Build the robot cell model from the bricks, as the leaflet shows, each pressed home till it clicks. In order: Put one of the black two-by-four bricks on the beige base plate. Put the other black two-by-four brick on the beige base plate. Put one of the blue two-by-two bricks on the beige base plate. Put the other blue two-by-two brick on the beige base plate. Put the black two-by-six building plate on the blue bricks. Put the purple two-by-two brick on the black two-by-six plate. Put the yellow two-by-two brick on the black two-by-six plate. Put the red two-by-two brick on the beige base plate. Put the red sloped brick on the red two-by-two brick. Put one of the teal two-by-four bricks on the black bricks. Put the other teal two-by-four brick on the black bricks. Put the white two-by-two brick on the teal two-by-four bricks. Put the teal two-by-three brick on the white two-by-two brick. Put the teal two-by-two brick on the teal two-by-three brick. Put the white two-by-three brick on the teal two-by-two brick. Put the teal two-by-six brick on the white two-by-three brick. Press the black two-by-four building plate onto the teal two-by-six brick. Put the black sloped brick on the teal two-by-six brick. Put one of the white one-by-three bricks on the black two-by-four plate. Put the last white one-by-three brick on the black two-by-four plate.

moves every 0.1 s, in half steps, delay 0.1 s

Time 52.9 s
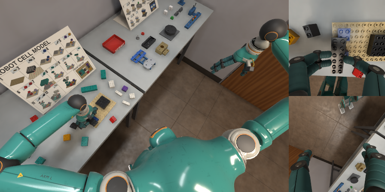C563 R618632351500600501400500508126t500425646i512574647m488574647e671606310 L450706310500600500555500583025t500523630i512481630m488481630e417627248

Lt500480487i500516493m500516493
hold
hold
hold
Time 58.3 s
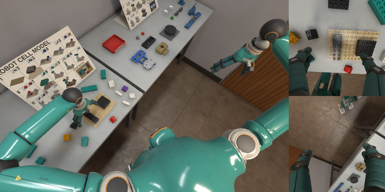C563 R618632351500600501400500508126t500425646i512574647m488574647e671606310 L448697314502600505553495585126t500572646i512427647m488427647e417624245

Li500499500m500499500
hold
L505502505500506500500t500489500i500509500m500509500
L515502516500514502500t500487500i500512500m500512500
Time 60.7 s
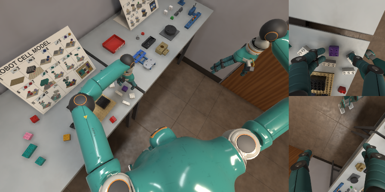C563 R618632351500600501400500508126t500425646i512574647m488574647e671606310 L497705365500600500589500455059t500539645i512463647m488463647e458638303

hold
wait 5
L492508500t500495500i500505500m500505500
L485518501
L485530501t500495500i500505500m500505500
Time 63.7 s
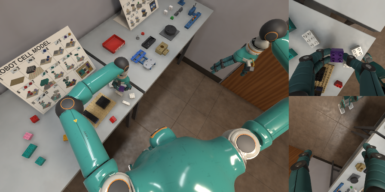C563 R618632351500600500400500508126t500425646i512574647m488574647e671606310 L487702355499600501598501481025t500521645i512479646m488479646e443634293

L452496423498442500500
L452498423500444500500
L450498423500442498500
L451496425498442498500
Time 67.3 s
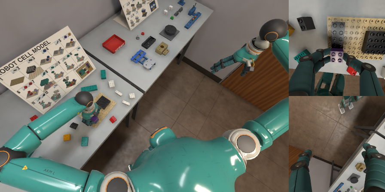C563 R618632351500600501400500508126t500425646i512574647m488574647e671606310 L455705310499600497554503584025t500521645i512479646m488479646e418627252

L500512502
L500514500
L500516500
L500516498
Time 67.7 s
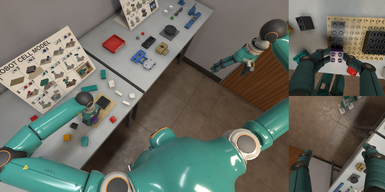C563 R618632351500600501400500508126t500425646i512574647m488574647e671606310 L455706310498600497554503584025t500521644i512479646m488479646e418628252

hold
L498516498
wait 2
L498506500t500483494i500514496m500514496
L498498500t500499500i500501500m500501500
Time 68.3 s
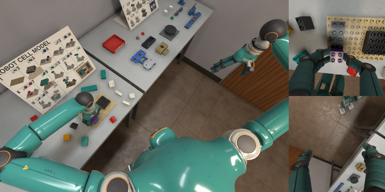C563 R618633351500600500400500508126t500425646i512574647m488574647e671606310 L455706310499600497554503584025t500521644i512479646m488479646e418628252

L500498500t500501500i500499500m500499500
L500496500t500502500i500497500m500497500
L500478500t500503500i500497500m500497500
L495460497500498500500t500508500i500492500m500492500
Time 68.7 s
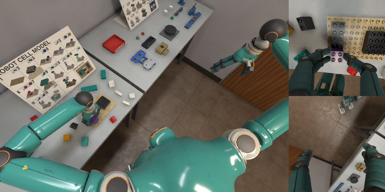C563 R618632351500600501400500508126t500425646i512574647m488574647e671606310 L455704310499600497554503584031t500524645i512476647m488476647e418627251

L475454482502482500500t500515500i500487500m500486500
L451460464502466500500t500512501
L430482447502454500500
L422504439502446500500t500503500
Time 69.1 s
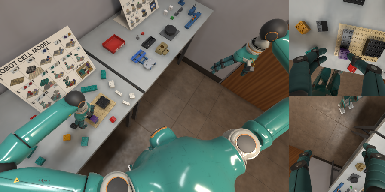C563 R618632351500600501400500508126t500425646i512574647m488574647e671606310 L445696303499600498534502594056t500537646i512464647m488463647e416621238

L418514438502442498500
L418516438500442498500i500499500
L425520442500448500500
L435524450502456500500
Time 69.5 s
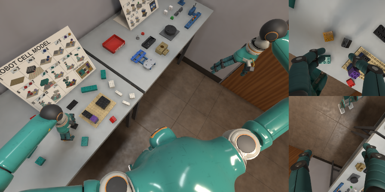C563 R618632351500600501400500508126t500425646i512574647m488574647e671606310 L428699289500600499492501600059t500539645i512463647m488462647e417616221

L458530470502470500500
L480530487500486500500
L495520497
hold
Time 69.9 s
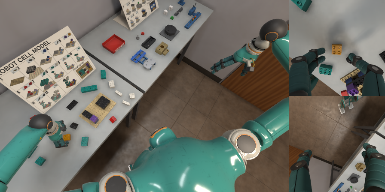C563 R618632351500600501400500508126t500425646i512574647m488574647e671606310 L422705285500600500478500598059t500539645i512463647m488462647e418616217

hold
hold
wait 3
L500520500t500495500i500505500m500505500
L500538498500502500500
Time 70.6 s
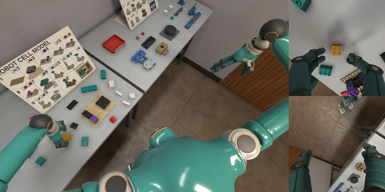C563 R618632351500600501400500508126t500425646i512574647m488574647e671606310 L422705285500600500478500598059t500539645i512463647m488462647e418617218

L498540498t500495500i500505500m500505500
L500530500t500495500i500505500m500505500
L500518500t500495500i500505500m500505500
Lt500495500i500505500m500505500
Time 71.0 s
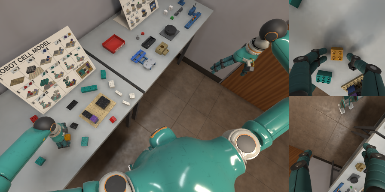C563 R618632351500600501400500508126t500425646i512574647m488574647e671606310 L422713285500600500479500598047t500532645i512469647m488468647e417619220

Lt500495500i500505500m500506500
Lt500495500i500506500m500506500
Lt500495500i500506500m500506500
Lt500495500i500506500m500506500
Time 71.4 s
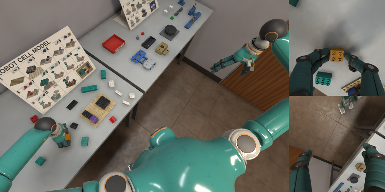C563 R618632351500600501400500508126t500425646i512574647m488574647e671606310 L422713285500600500479500598035t500526645i512475647m488475647e417619220

Lt500495500i500506500m500506500
Lt500499500i500506500m500506500
Lt500493498i500505498m500505498
Lt500480492i500514494m500514494
Lt500468485i500522490m500522490
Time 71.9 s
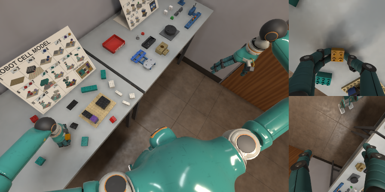C563 R618632351500600501400500508126t500425646i512574647m488574647e671606310 L422713285500600500479500598028t500524646i512480647m488479647e417619220

Lt500467483i500525489m500525489
L500498500
L500482500
L503462503500502500500
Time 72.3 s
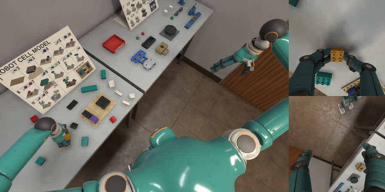C563 R618632351500600501400500508126t500425646i512574647m488574647e671606310 L422713285500600500479500598025t500522645i512480646m488480646e417619219

L514448520500514500500
L528446539500528500500
L543464561500542500500e493506550
L555484574500552500500
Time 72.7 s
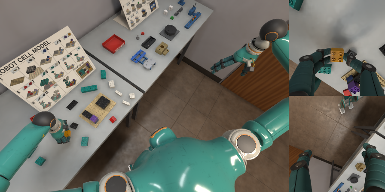C563 R618632351500600501400500508126t500425646i512574647m488574647e671606310 L426702291500600500494500600025t500522645i512480646m488480646e417618224

L558492579500556500500
L556494576500554500500
L550494569500548500500
L544494559502542500500
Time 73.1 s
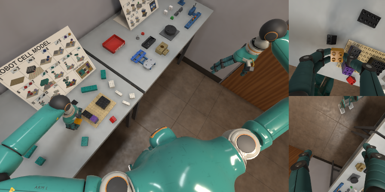C563 R618632351500600501400500508126t500425646i512574647m488574647e671606310 L439700308500600500534500594025t500522645i512480646m488480646e416623242

L531496542502530500500
L520498527500520498500
L509500512
L503500503500502500500
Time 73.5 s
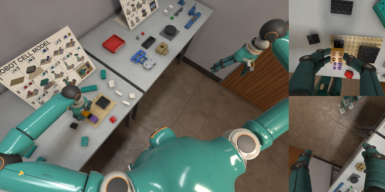C563 R618632351500600501400500508126t500425646i512574647m488574647e671606310 L445700316501600500553500585025t500522645i512480646m488480646e417625249

L500500500
hold
hold
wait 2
L488510506
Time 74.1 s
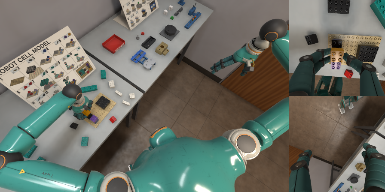C563 R618632351500600501400500508126t500425646i512574647m488574647e671606310 L445700317500600500553500585025t500522645i512480646m488480646e417625249

L479520512498500502500
L483524511
L490520506
L496514501
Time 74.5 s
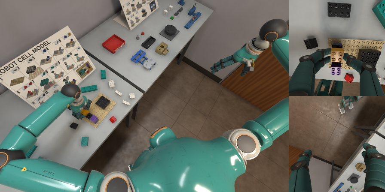C563 R618632351500600500400500508126t500425646i512574647m488574647e671606310 L442704318500600499553501585025t500522645i512480646m488480646e418628251

L500508500500498500500
L500504500
L500504500
L502504500
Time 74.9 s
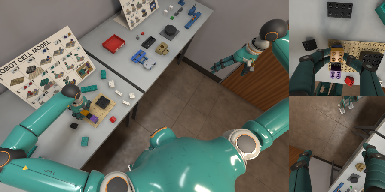C563 R618632351500600501400500508126t500425646i512574647m488574647e671606310 L441705318500600499552501585025t500522644i512480646m488479646e418628251

L504502501
L502502502
L497502503
L496502501
L498502498
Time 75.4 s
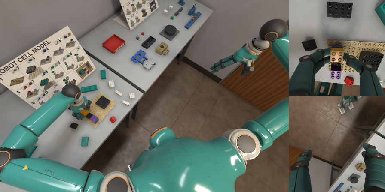C563 R618632351500600500400500508126t500425646i512574647m488574647e671606310 L441705319500600499553501585025t500522644i512480646m488479646e418628251

L501504496
L503504497
L502506498
L500510500
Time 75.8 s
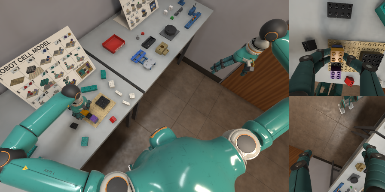C563 R618632351500600501400500508126t500425646i512574647m488574647e671606310 L441705318500600499552501585025t500522644i512480646m488479646e418628251

L500512498
L500516498e501498504
L500520498
L501518496
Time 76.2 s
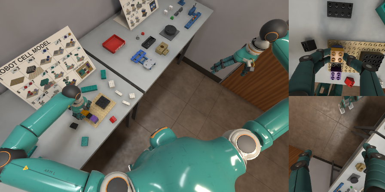C563 R618632351500600500400500508126t500425646i512574647m488574647e671606310 L441706318500600499552501585025t500521644i512479646m488479646e418628252

L501518496
hold
hold
L500508498t500484494i500514496m500514496
L498500500500500500500t500501500i500501500m500501500
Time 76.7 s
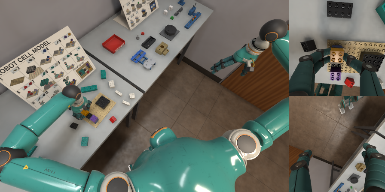C563 R618633351500600500400500508126t500425646i512574647m488574647e671606310 L441706318499600499552501585025t500522644i512479646m488479646e418628252

L500498500t500501500i500499500m500499500
L500496500t500502500i500497500m500497500
L500478500t500502500i500496500m500496500
L494458499502498500500t500508500i500491500m500491500
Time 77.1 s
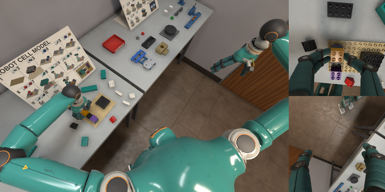C563 R618632351500600501400500508126t500425646i512574647m488574647e671606310 L441704318499600499552501585031t500525645i512476646m488476646e418627251

L470446497502482500500t500514500i500486500m500486500
L442446493500466500500t500512501
L416462489500454500500
L403482486500444500500
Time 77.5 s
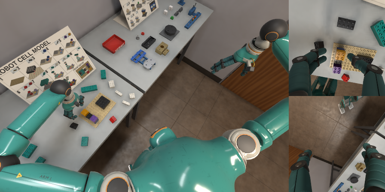C563 R618632351500600501400500508126t500425646i512574647m488574647e671606310 L430693317499600500532500595057t500538645i512464646m488464646e417622245

L398492487500442498500
L398492487500442500500
L396492487500440500500
L398490487500442500500
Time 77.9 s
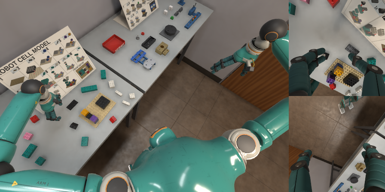C563 R618632351500600501400500508126t500425646i512574647m488574647e671606310 L407691313500600500487500599058t500538646i512463646m488463646e416622241

L398490487500442500500
L398492487500440500500e502498517
L398500487500442502500e502506525
L404512488500446502500
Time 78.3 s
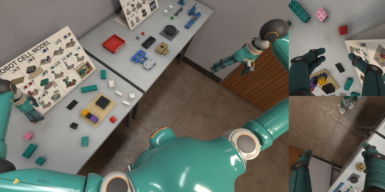C563 R618632351500600501400500508126t500425646i512574647m488574647e671606310 L384689310500600500445500583058t500538646i512463646m488463646e417623244

L432548491500462500500
L462572495500478502500
L484568498500490502500
L496546501
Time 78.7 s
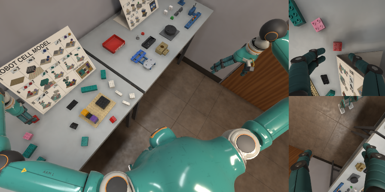C563 R618632351500600501400500508126t500425646i512574647m488574647e671606310 L374702309500600500429501570058t500538646i512463646m488463646e417630249

L500522500
hold
L500500500
hold
hold
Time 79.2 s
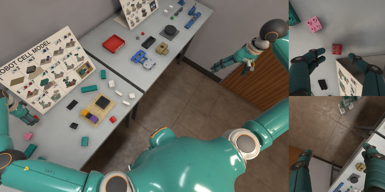C563 R618632351500600501400500508126t500425646i512574647m488574647e671606310 L374705309500600500429500570058t500538646i512463646m488463646e417632249

hold
hold
L498520498500502500500t500495500i500505500m500505500
L498538498
L498540500t500495500
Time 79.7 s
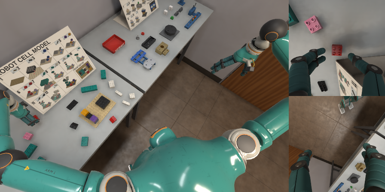C563 R618632351500600501400500508126t500425646i512574647m488574647e671606310 L374709308500600500430500571052t500535646i512466646m488465646e417633250

L500530500t500495500i500505500m500505500
L500516500t500495500i500505500m500505500
L500506500t500495500
Lt500495500i500505500m500505500
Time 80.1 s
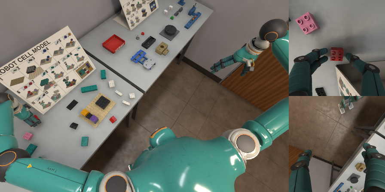C563 R618632351500600501400500508126t500425646i512574647m488574647e671606310 L374713308500600500430500571042t500530646i512471646m488470646e417636251

Lt500495500i500505500m500505500
Lt500494500
Lt500495500i500504500m500505500
Lt500494500i500504500m500505500
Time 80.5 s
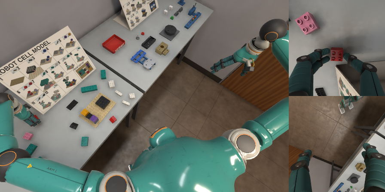C563 R618632351500600501400500508126t500425646i512574647m488574647e671606310 L374713308500600500430500571031t500523646i512475646m488475646e417636251

Lt500494500i500504500
Lt500498499i500501500m500501500
Lt500487495i500509497m500510497
Lt500475488i500519493m500519493
Lt500467482i500526489m500526489
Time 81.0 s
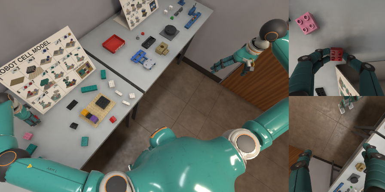C563 R618632351500600501400500508126t500425646i512574647m488574647e671606310 L374713308500600500430500571027t500521645i512477646m488477647e417636251

L500496500t500469483
L500480500t500469484i500526490m500526490
L502458500
L512430503m500527489
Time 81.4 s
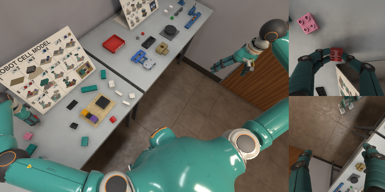C563 R618632351500600501400500508126t500425646i512574647m488574647e671606310 L374710308500600500430500571025t500519644i512477646m488477646e417633250

L529414509500498500500
L565434521500494500500
L598468531500492500500
L611490536500490500500
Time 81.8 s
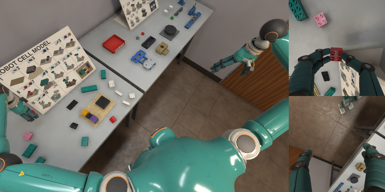C563 R618632351500600501400500508126t500425646i512574647m488574647e671606310 L384695312499600500428499569025t500519644i512477646m488477646e416625245

L614498538500490498500e504484509
L616502539498490498500
L618502539500488498500
L614504538500488500500
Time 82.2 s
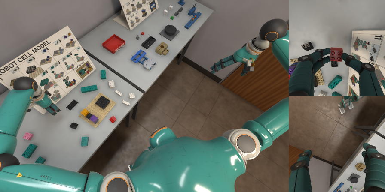C563 R618632351500600501400500508126t500425646i512574647m488574647e671606310 L410694321499600500423499563025t500519644i512477646m488477646e417623249

L614502538500490500500
L614502538500490498500
L610506538500490498500
L589524531500492500500
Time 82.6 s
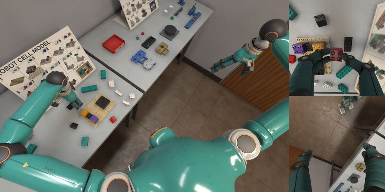C563 R618632351500600501400500508126t500425646i512574647m488574647e671606310 L435695330499600501418499557025t500519644i512477646m488477646e420625259

L565544521500494500500e515516542
L535548510
L509536504
L500520500
